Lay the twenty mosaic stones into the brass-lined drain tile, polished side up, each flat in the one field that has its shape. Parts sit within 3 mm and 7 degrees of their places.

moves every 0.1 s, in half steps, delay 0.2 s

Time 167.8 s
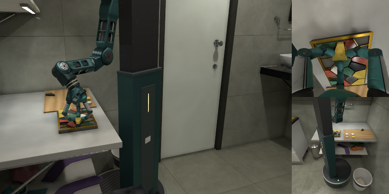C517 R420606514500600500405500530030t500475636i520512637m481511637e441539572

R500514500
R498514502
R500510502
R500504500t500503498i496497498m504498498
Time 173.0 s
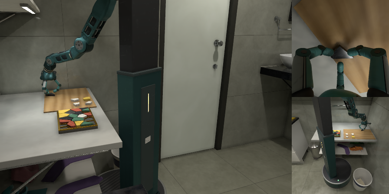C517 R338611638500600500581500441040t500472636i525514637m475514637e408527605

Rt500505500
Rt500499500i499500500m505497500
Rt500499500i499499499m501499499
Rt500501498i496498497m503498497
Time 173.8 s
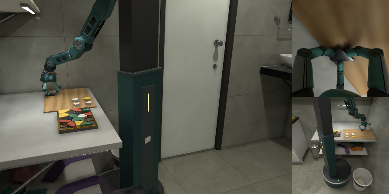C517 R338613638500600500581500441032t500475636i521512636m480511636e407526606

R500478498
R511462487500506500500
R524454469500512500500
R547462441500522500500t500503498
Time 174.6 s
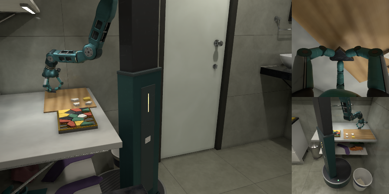C517 R349602623499600500568500427031t500475636i521512636m480512636e423535596

R578502400500540500500t500505498
R577502402498540500500
R577502402498538498500
R569502410498534498500
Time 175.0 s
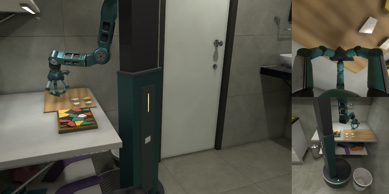C517 R365602602499600501544501410031t500475636i520512636m480512636e438540588

R561502419500532498500
R550500435500526498500
R539500448498520498500
R526502465498514498500
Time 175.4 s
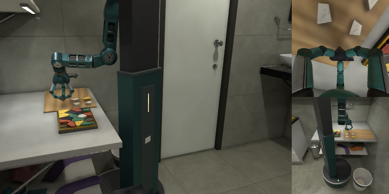C517 R379602583499600501520501402031t500475636i520512636m480512636e446541586

R517502479498508498500
R509500488498504498500
R502500496
hold
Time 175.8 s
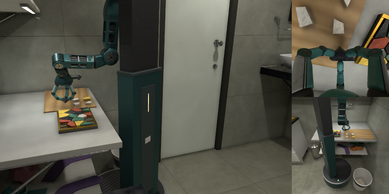C517 R385602577500600500511500401031t500475636i520512636m480512636e447541585

hold
B499500501
B495500508
B487500521
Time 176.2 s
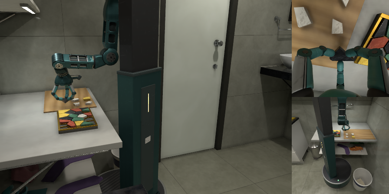C517 R385602576500600500511500401031t500475636i520512636m480512636e447541585

B477499536
R504498494 B469499549
B462498558
B458498566
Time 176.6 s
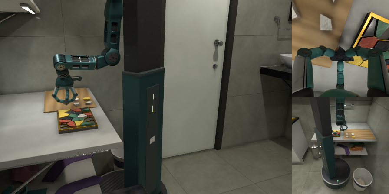C517 R390602566500600500519499402031t500475636i520512636m480512636e451541581

B455497570
Rt500505497m506495497 B456497571
B458497567
B462498559
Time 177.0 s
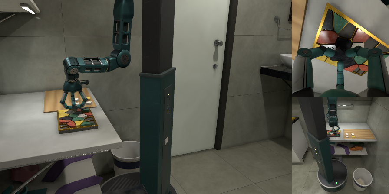C517 R410602540500600500538500408031t500475636i520512636m480512636e465541568

B468498549
B477499537
B486499522
B495500509
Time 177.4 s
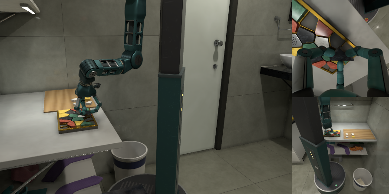C517 R430602522500600500554500416031t500475636i520512636m480511637e480541558

hold
hold
R498500502m506495496
R502498500
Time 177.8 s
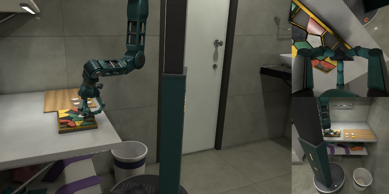C517 R432602520500600500555500417031t500475636i520512636m480511637e484541557

hold
Rm506495496
Rm506495496
Rm506495496
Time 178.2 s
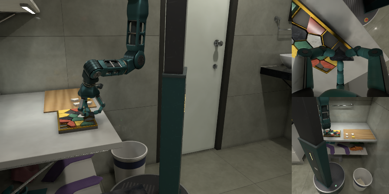C517 R433602520500600500556500417031t500475636i520512636m480511637e483541557

Rm506495496
R500502500m506495496
R502510500m506495496
R502516502500502500500m506495496
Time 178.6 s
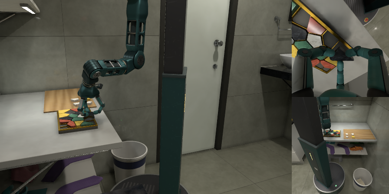C517 R432602520500600500556500417031t500475636i520512636m480511637e483541557

R500518502m506495496
R498516500m506495496
R500508500m506495496
Rm506495496
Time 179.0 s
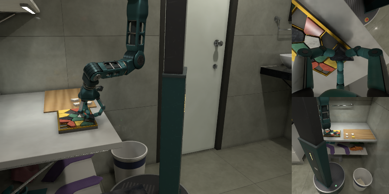C517 R432605520500600500555500416031t500475636i520512636m480511637e483541557

Rm506495496
Rm506495496
R500502502498498500500m506495496
R502508504494494504500m506495496
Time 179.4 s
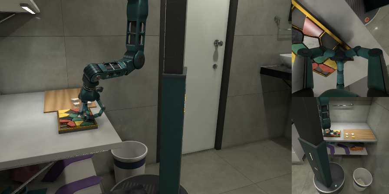C517 R432606520500600500555500416031t500475636i520512636m480511637e483541557

R502512504492492506500m506495496
R502514502m506495496
R500514500m506495496
R498512498m506495496
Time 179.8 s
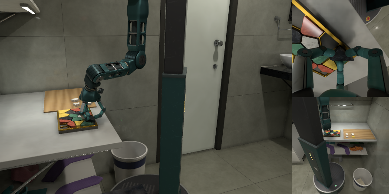C517 R433608521498600496558498419031t500475636i520512636m480511637e485541559

R498508498t500503498i495498497m504496497
R500506500t500501500i499499500m501499500
R500504500t500499500i501500500m499500500
Rt500498500i502501500m499501500
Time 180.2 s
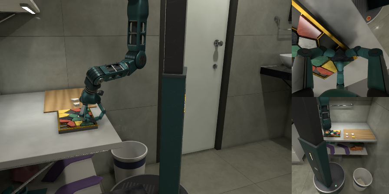C517 R432610520498600496558498419031t500475636i520512636m480512637e485541559

Rt500497500i502501500m497501501
Ri503502500m497502501
Rm497502501
R500498500m496502501
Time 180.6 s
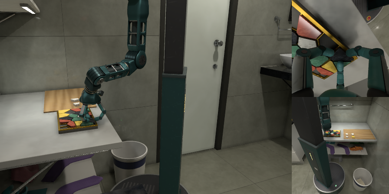C517 R433610520498600496558498419034t500473636i522513637m480512636e485541559

R500486500
R496476508t500501500i499499500m498501502
R484470531500504500500m500500501
R469472558500508498500m501500500
